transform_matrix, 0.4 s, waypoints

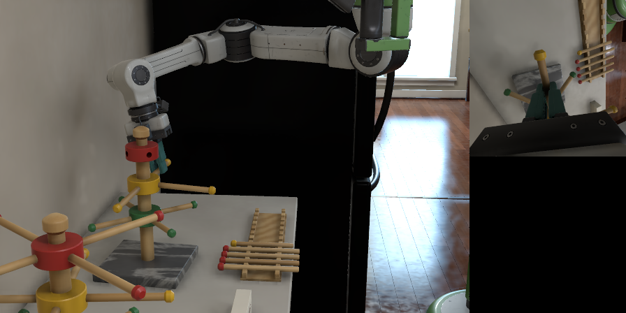R 844 -73 206, -20 11 -97, -88 41 23, 11. Base. Camera 1017 1441 671, -22 -93 -28, -97 23 -1
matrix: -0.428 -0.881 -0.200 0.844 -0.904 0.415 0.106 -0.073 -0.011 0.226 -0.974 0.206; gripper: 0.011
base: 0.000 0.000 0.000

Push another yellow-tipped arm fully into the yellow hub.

matrix: -0.428 -0.892 -0.147 0.845 -0.904 0.421 0.078 -0.069 -0.008 0.166 -0.986 0.206; gripper: 0.000
